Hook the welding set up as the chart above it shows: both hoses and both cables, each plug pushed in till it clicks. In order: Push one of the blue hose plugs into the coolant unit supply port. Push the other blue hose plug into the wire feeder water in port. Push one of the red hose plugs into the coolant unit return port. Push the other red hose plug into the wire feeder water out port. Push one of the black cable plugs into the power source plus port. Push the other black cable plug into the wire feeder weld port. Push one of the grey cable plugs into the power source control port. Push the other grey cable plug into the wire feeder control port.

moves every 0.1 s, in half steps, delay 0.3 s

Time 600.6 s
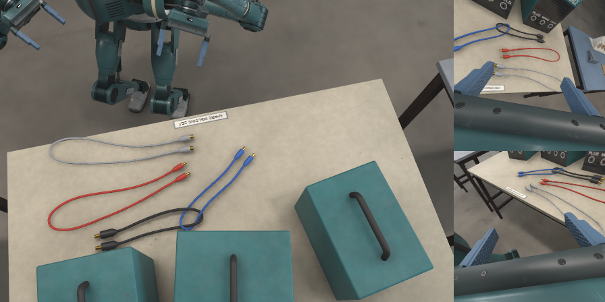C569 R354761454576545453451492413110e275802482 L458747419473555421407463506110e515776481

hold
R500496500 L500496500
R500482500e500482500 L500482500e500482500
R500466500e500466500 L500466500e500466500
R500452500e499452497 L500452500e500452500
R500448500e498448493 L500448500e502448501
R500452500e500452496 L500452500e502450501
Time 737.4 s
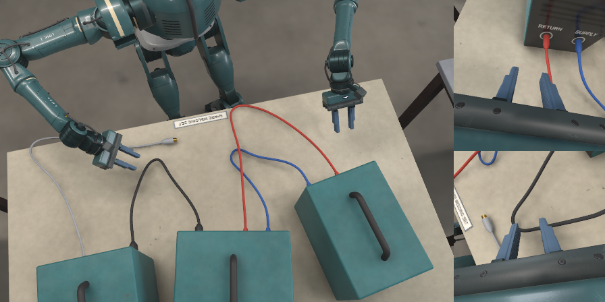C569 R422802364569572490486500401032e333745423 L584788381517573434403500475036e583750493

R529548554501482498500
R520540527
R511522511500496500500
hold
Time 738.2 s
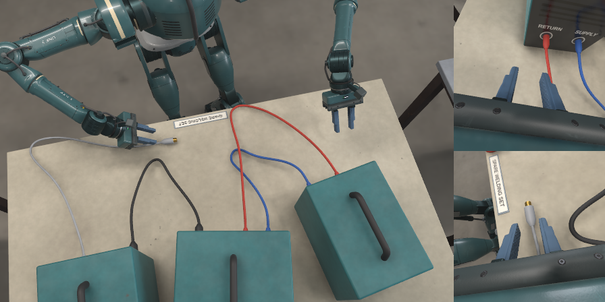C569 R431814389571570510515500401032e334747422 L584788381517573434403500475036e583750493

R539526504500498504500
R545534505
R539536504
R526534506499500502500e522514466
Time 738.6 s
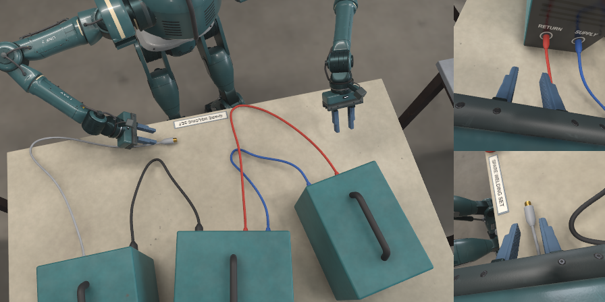C569 R432814389570570510514500401032e334747421 L584788381517573434403500475036e583750493

R518532503
R513528501
R507530503
R504516500
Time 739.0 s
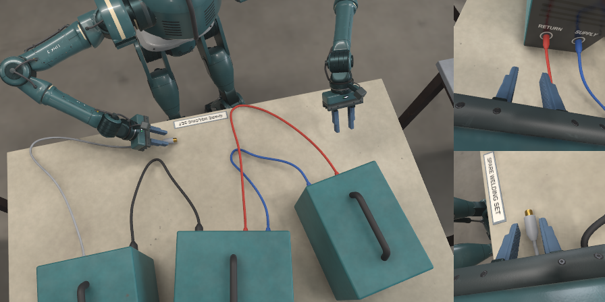C569 R440822390569572511515500401032e339752413 L584788381517573434403500475036e583750493

R502506501
hold
R500500500502500501468
hold
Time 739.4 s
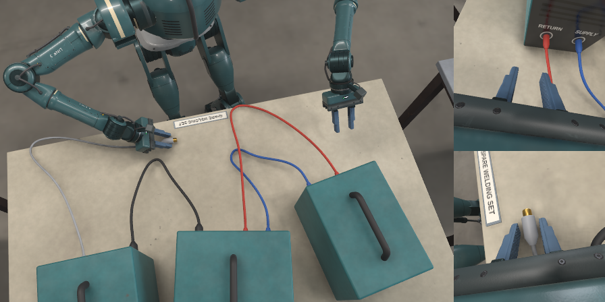C569 R442827390569572511515500401032e341754409 L584788381517573434403500475036e583750493

hold
hold
hold
hold
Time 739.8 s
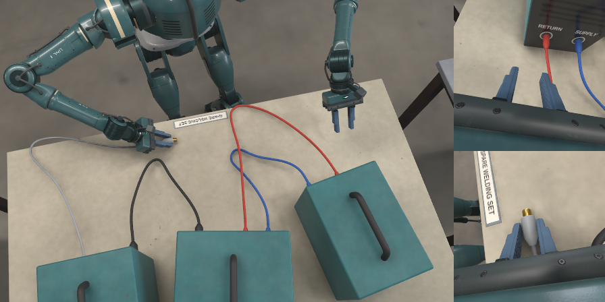C569 R442827390569572511515501401021e341754409 L584788381517573434403500475036e583750493

R494472498
R490442494500502500500
R498418484499510502500
R510412474499520504500
R526416461500528506500
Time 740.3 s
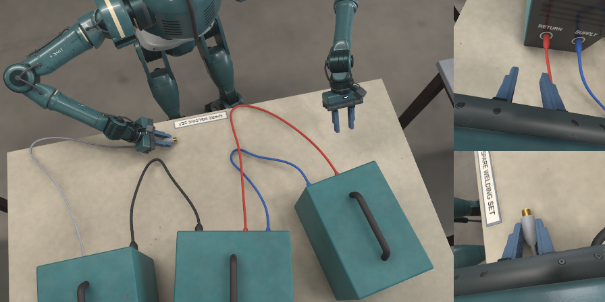C569 R442825390569572511515501401020e341753410 L584788381517573434403500475036e583750493

R537426454500534506500
R544444448500538504500
R546460447500538504500
R544474446501538503500
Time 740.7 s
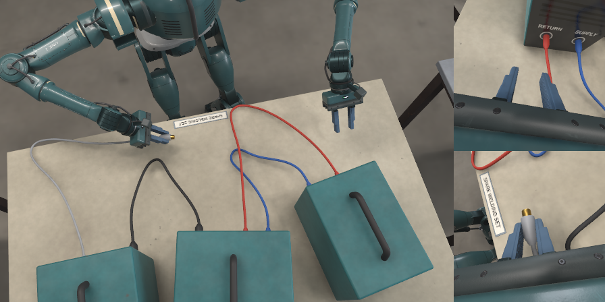C569 R443808385567574502502500400020e339750413 L584788381517573434403500475036e583750493

R544482448502538501500
R544488446500540500500e549502450
R544492448500540500500
R542494447500540500500
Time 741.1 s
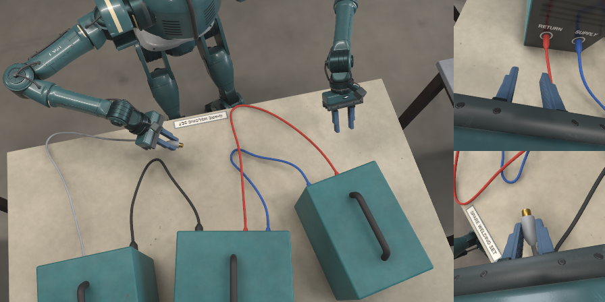C569 R454798373562577483473500404020e348751401 L584788381517573434403500475036e583750493

R542498447500538500500
R542502447500538500500
R542502447500538500500
R542500447500540500500
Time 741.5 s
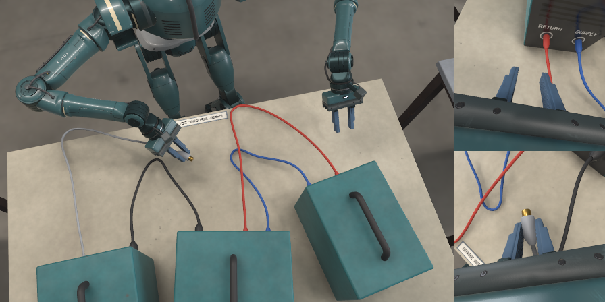C569 R462797363556577468450500414020e356752394 L584788381517573434403500475036e583750493

R542500446500540500500e576502465
R541502443500538500500
R541502439500538500500
R543504433501538498500
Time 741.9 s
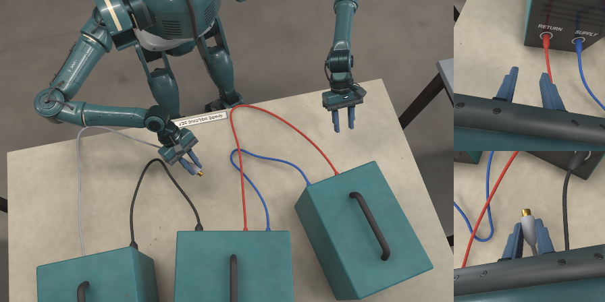C569 R470797352545577454428500431020e370755385 L584788381517573434403500475036e583750493

R544506425501536498500
R539512414501532496500
R533520410501530492500
R525530430502530488500
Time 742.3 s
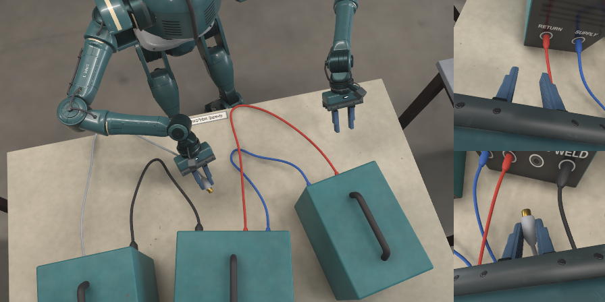C569 R479798339531577444412501453020e387755379 L584788381517573434403500475036e583750493

R520536460503532486500e549514502
R516540480501534485500
R510540485501532485500
R506540472502524490500
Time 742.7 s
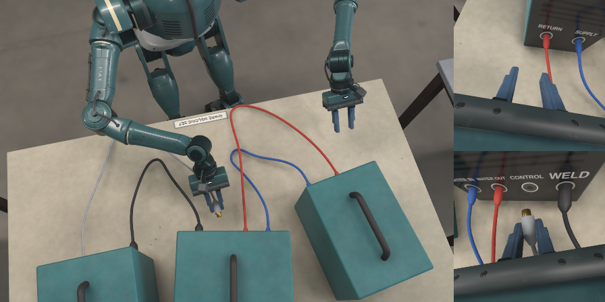C569 R487801322521577439403506475020e403758378 L584788381517573434403500475036e583750493

R502532460500514494500
R501520470
hold
hold
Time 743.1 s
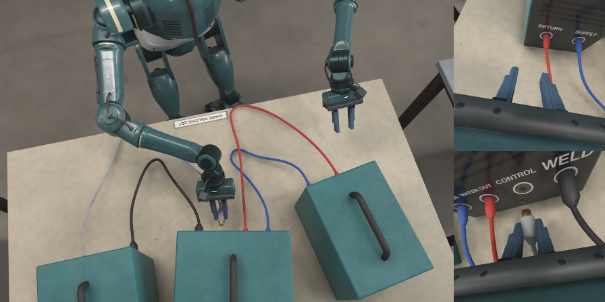C569 R490810317514576437401516497020e411762379 L584788381517573434403500475036e583750493

hold
R503496486503504499500
R504492472504506500500
R506494472
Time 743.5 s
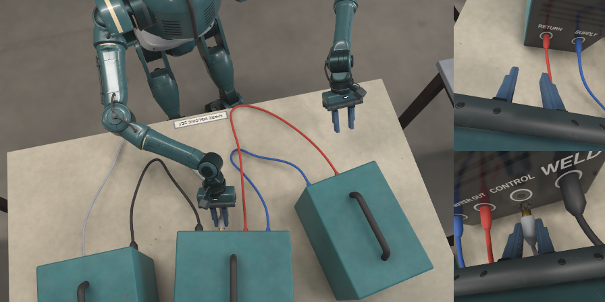C569 R490812313514576436401517499020e413764380 L584788381517573434403500475036e583750493

R503498482
R501500487
R498498489
R501500487
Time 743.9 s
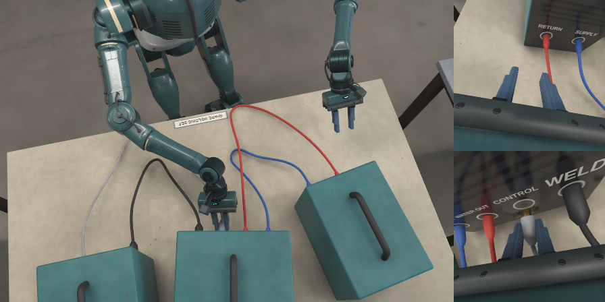C569 R491811309512577438402517502020e418763380 L584788381517573434403500475036e583750493

R501500487
R500500489
hold
hold
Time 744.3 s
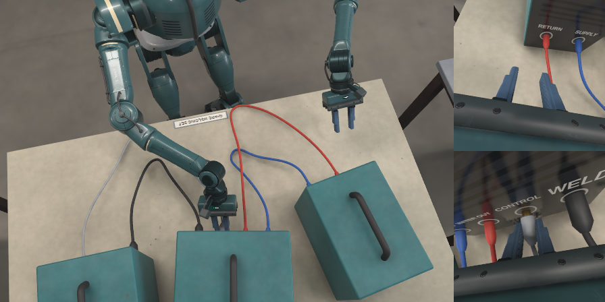C569 R491811306513577437402517501020e420762380 L584788381517573434403500475036e583750493

hold
R499500491
R498500484
R499502476
R498502471
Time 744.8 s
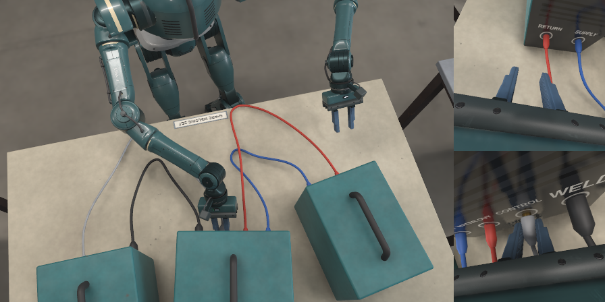C569 R491811305513577438402517502020e421762381 L584788381517573434403500475036e583750493

R499502476
hold
R499502487
R498502495
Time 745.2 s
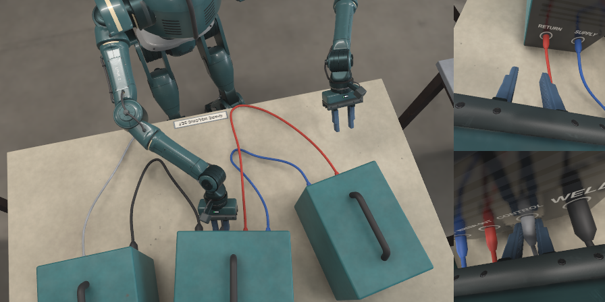C569 R491811304512578439401517501020e423762381 L584788382517573434403500475036e583750493

R498502499
R499502502
hold
R499500502
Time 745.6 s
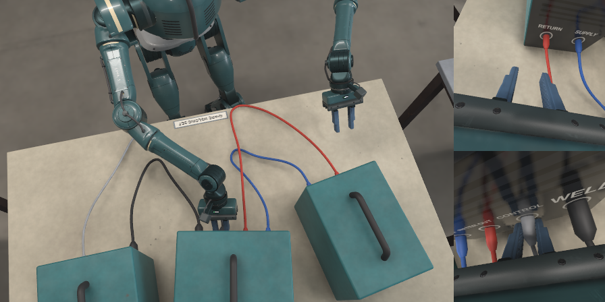C569 R491811304513577438402517501020e422762381 L584788381517573434403500475036e583750493

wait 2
R499500502500502500515
hold
R499500502500500500500
hold
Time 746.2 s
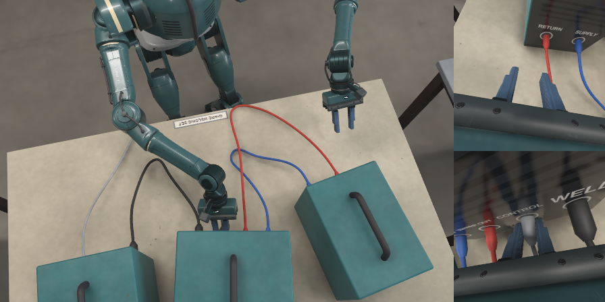C569 R491811304513577437402518501020e421762381 L584788381517573434403500475036e583750493

hold
hold
R499488508
R497466520
